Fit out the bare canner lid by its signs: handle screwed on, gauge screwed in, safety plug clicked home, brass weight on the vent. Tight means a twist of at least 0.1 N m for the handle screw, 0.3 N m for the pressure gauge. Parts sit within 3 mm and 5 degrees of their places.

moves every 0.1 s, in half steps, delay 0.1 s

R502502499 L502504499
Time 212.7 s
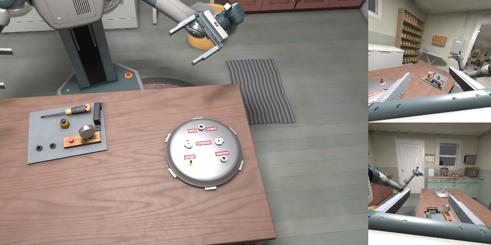C558 R353706433600507506505512401128e265772470 L499708461423507436439463570128e522764556

B501502500
B502508499
B505516498
B508524497
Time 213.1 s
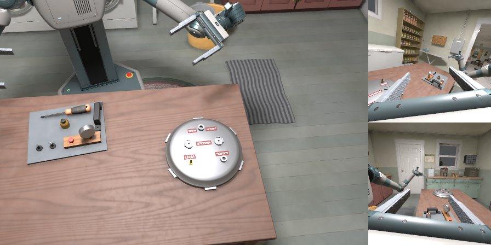C558 R355707433600506506505512401128e268772471 L502707461423507437439463570128e526764556

B510532496
B512539494
B514545493
B516550493
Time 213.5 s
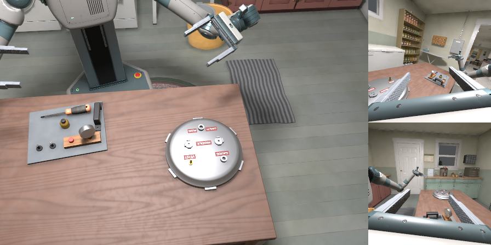C558 R371706434600507504503512401128e284772473 L517708460422507438440463571128e542764554

B518555493
B520560492
B521564492
B520565491
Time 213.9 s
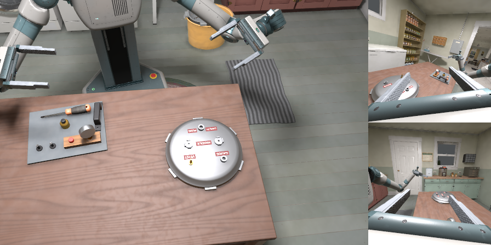C558 R395707434600507502501513401128e308773477 L543708456421507440442463572128e569764551

B520566491
B521567491
B521567491
B521566491
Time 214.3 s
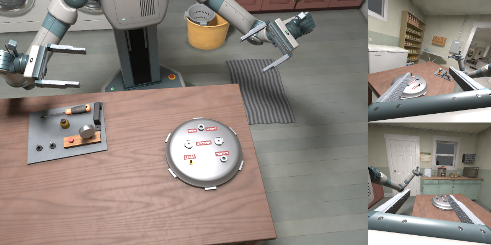C558 R422707435600507499498512401128e336773480 L570708453419507442444463574128e599764546

B520563491
B519560492
B517555493
B516551493
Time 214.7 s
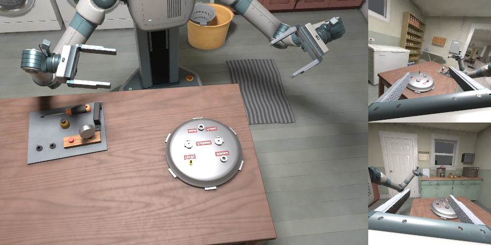C558 R447707435600507496496512401128e362773482 L595708449417507444446463575128e626764542

B514545494
B512539495
B510532496
B508524496
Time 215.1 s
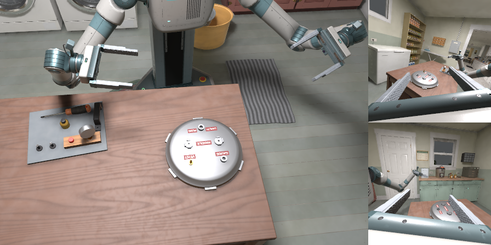C558 R463707434600507495494512401128e379773483 L612708446417507445447463576128e644764538

B505516497
B503509499
hold
hold
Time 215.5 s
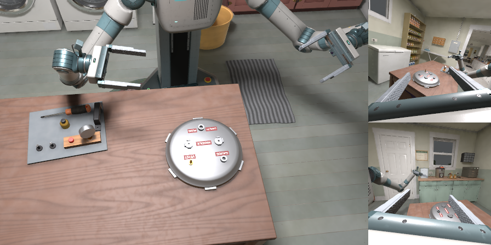C558 R467707434600507494493512401128e383773483 L616708445416507446447463577128e649764537

hold
hold
hold
R494514500498500508484 L492504498505498495460
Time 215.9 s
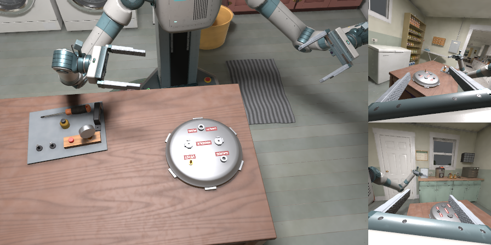C558 R467707434600507494493512401128e383773483 L615708445416507446447463576128e649764537

R486530498498500516500 L481506493513496489460
R476550496497498528500 L466508487523494483460
R469564494494498538500 L459510483531492477460
R461572491494496544500 L456512480534488474500
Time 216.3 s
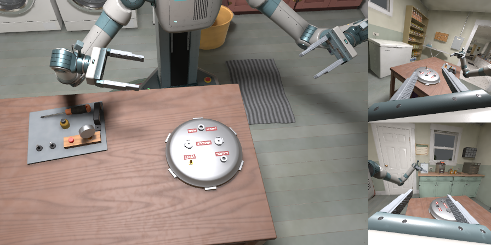C558 R464713433598520495493510401112e379768484 L611709443419520445442459571053e653758537

R455574490494496546500 L458512480536486473500
R450572493494494546500 L460512485536484473500
R444570493494494546500 L468512489534484474500
R438568493494494546500 L472512495532482473500
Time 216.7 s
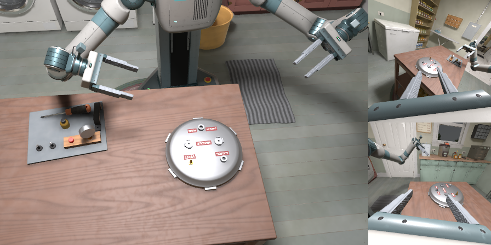C558 R456725431590544497494504400112e371759484 L604711440428544445430456556052e660744534

R431564494496494546500 L479512501532480473500
R425558494496494546500 L484512506533478472500
R419554495496492546500e441408513 L489512509531478471500
R414550495496492546500e434390522 L496512515531478471500
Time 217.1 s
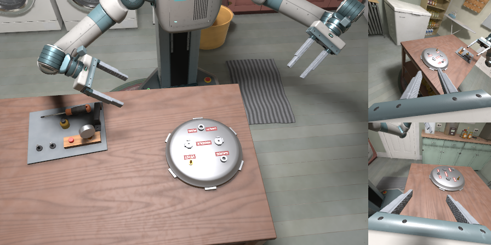C558 R446734430577564498497501400112e365752485 L601713440441562448419458542052e662735530

R408544496496492546500e433376527 L501510521528476472500
R404538497498490547500e444380522 L505512526526474472500
R402534496498490547500e451376522 L509514529525474469500e501436465
R400530496498490547500e462384519 L514516533525474469500e505428474
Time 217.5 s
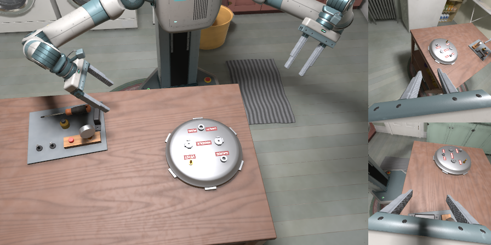C558 R429742429555584501503499400112e353729490 L601715443463580453407469521052e663722522

R399526498498490545500e471394517 L517516536523472469500e507426483
R411520499498492537500e483428510 L520516541523472469500e504424486
R430514500498494529500e493460502 L522516541520472470500e501428488
R456510501499496518500e499488496 L519514536516476473500e497442489
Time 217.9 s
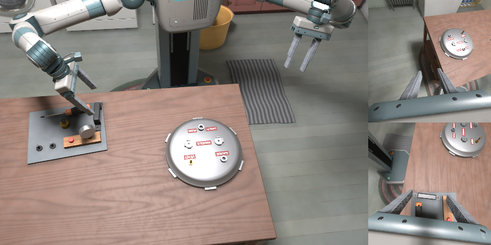C558 R414746428535594503509500400112e348715493 L605718449486591460401485502052e664710520

L515512529512480480500e499458489
L509508519508488488500e498474491
hold
hold
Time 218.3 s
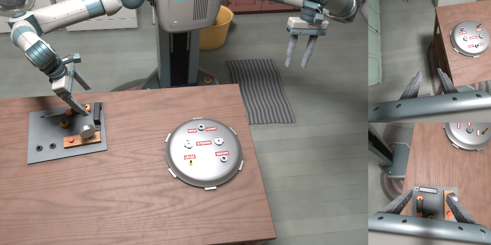C558 R411746428531595503510500400112e348714493 L606719453497593464400495493052e664704519

R501502504
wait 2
L501502502
hold
R500502506 L503504505
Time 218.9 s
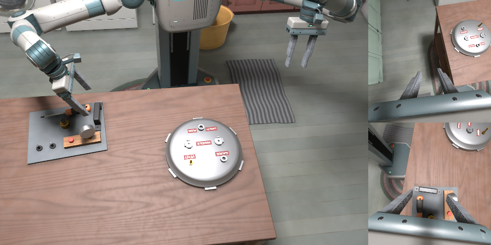C558 R411746428531595503510500400112e348713493 L606719453498593464400495493052e664704519

hold
hold
R499502504
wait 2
R501524504
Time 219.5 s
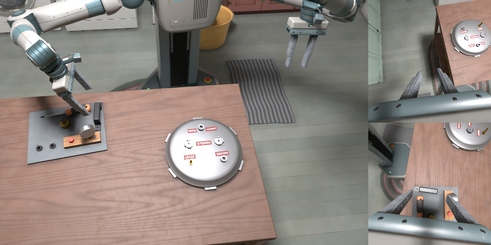C558 R411746428531595503509500400112e348713494 L607719453498593464400495493052e664705520

R505546505
R509576505
R511590505
R511590505500498500500
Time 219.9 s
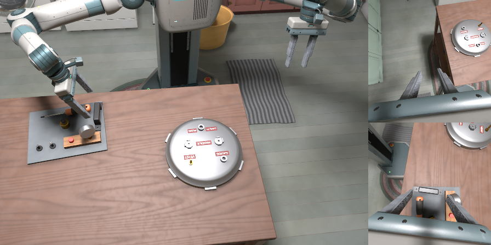C558 R412754428531595503509500400112e347713496 L607719453498593464400495493052e664705520

R509574505
R505548503
R503524503
hold
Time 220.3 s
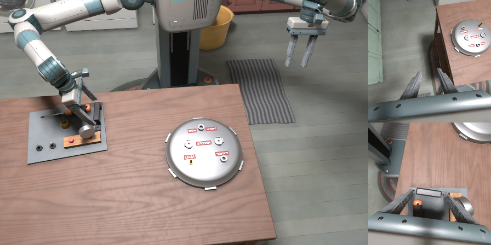C558 R414766428531595503510500401112e347715497 L607719453498593464400495493052e664705520

hold
hold
R505520503
R510538503
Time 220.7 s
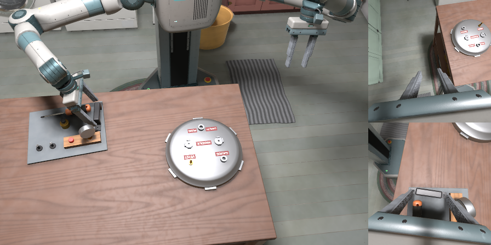C558 R414767428531595503510500401112e347716497 L607719453498593464400495493052e664705520

R514548502500502500500
R512544501
R508528502
R503514503
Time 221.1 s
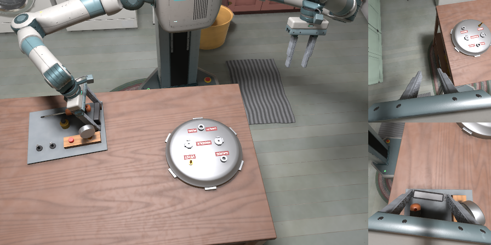C558 R416773428531595503509500400112e348720496 L607719453498593464400495493052e664704519

R503514505500500500460
R503514505500500500460
R503514505500500500460
R501514502501500498460
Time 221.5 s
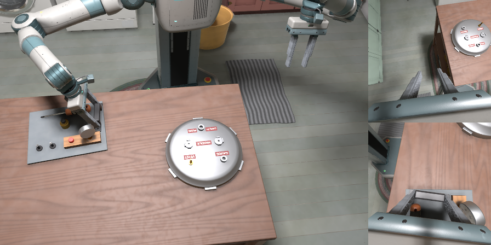C558 R416773428530595503509500400087e348720496 L607719453498593464400495493052e664705520

R501514502501500498490
R501514502500500500490
R501514502500500500490
hold
